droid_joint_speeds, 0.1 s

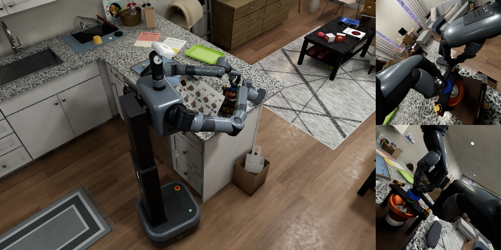R joints 61 27 -60 72 91 -18 -27, 709 109 211, 29 49 -82, 42 71 57, 0, tips 17 36 123, 24 48 123, 6 56 125, -14 43 56. L joints 44 46 -42 99 35 -76 51, 665 174 223, 0 1 -100, -100 -1 0, 16, tips 18 -31 123, 25 -63 124, 6 -64 124, -13 -40 60. Torso joints 840. Base. Camera -353 -1154 1494, 31 63 -71, 89 -46 -2

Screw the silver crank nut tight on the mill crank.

[0.00, 0.00, -0.01, 0.00, -0.01, 0.01, 0.02, 1.00, 0.000, 0.000, 0.000, 0.000, 0.000, 0.000, 0.000, 0.000, 0.000, 0.000, 0.000, 0.000, 0.10, 0.25, 0.17, -0.27, 1.61, 0.66, -2.44, 1.00, 0.004, -0.019, -0.009, -0.010, 0.019, -0.010, 0.000, 0.012, -0.003, 0.000, -0.009, -0.010, 0.000, 0.000, 0.000, 0.00]
